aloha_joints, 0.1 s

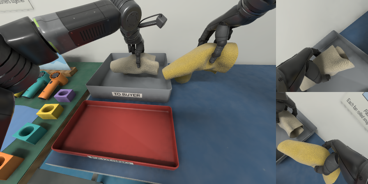R joints 140 38 -88 84 -93 82 -141, 654 -179 957, 0 0 -100, 99 14 0, 60, tips 16 9 124, 23 83 125, 5 83 125, -10 43 56, -22 41 51. L joints 137 18 -100 67 86 -72 49, 726 76 893, -1 0 -100, -100 3 1, 66, tips 18 -6 124, 23 -87 125, 6 -88 126, -11 -43 56, -22 -42 51. Torso joints 66. Base. Head 8 22. Camera 281 12 1114, 71 13 -69, 13 -99 -5
[2.394, 0.312, -1.750, 1.162, 1.497, -1.258, 0.851, 0.69, 0.018, -0.006, 0.124, 0.023, -0.087, 0.125, 0.006, -0.088, 0.126, -0.011, -0.043, 0.056, -0.022, -0.042, 0.051, 2.441, 0.669, -1.530, 1.465, -1.628, 1.437, -2.465, 0.62, 0.016, 0.009, 0.124, 0.023, 0.083, 0.125, 0.005, 0.083, 0.125, -0.010, 0.043, 0.056, -0.022, 0.041, 0.051, 0.066, 0.000, 0.000, 0.000, 0.141, 0.384]

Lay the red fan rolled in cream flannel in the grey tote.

[2.352, 0.299, -1.755, 1.131, 1.471, -1.223, 0.843, 0.54, 0.018, -0.047, 0.116, 0.022, -0.066, 0.123, 0.006, -0.063, 0.120, -0.011, -0.043, 0.055, -0.021, -0.041, 0.052, 2.441, 0.669, -1.529, 1.465, -1.627, 1.436, -2.465, 0.47, 0.019, 0.051, 0.114, 0.022, 0.062, 0.122, 0.006, 0.061, 0.119, -0.010, 0.043, 0.056, -0.021, 0.041, 0.052, 0.067, 0.000, 0.000, 0.000, 0.142, 0.384]
